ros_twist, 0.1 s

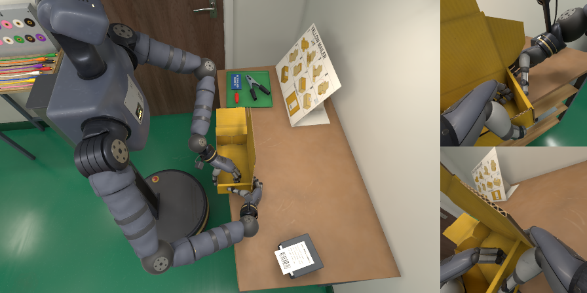R 456 -168 905, -42 79 -44, 91 35 -23, 96, tips 12 -18 121, 21 102 125, 4 106 125, -13 106 121, -28 105 102. L 388 -155 891, -3 -40 -92, -99 15 -3, 66, tips 14 -4 124, 17 -86 125, 4 -85 125, -12 -82 121, -27 -84 109. Base. Camera 361 -575 1901, 2 51 -86, 99 -10 -4

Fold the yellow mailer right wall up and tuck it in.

right_twist: {linear: {x: 0.001, y: 0.012, z: 0.001}, angular: {x: 0.00, y: 0.00, z: 0.00}}
right_gripper: {position: 0.090}
right_thumb: {thumb_x: 0.000, thumb_y: 0.000, thumb_z: 0.000}
right_index: {index_x: 0.000, index_y: 0.000, index_z: 0.000}
right_middle: {middle_x: 0.000, middle_y: 0.000, middle_z: 0.000}
right_ring: {ring_x: 0.000, ring_y: 0.000, ring_z: 0.000}
right_little: {little_x: 0.000, little_y: 0.000, little_z: 0.000}
left_twist: {linear: {x: 0.004, y: -0.011, z: 0.000}, angular: {x: 0.00, y: 0.00, z: 0.00}}
left_gripper: {position: 0.063}
left_thumb: {thumb_x: 0.000, thumb_y: 0.000, thumb_z: 0.000}
left_index: {index_x: 0.000, index_y: 0.000, index_z: 0.000}
left_middle: {middle_x: 0.000, middle_y: 0.000, middle_z: 0.000}
left_ring: {ring_x: 0.000, ring_y: 0.000, ring_z: 0.000}
left_little: {little_x: 0.000, little_y: 0.000, little_z: 0.000}
cmd_vel: {linear: {x: 0.000, y: 0.000}, angular: {z: 0.00}}
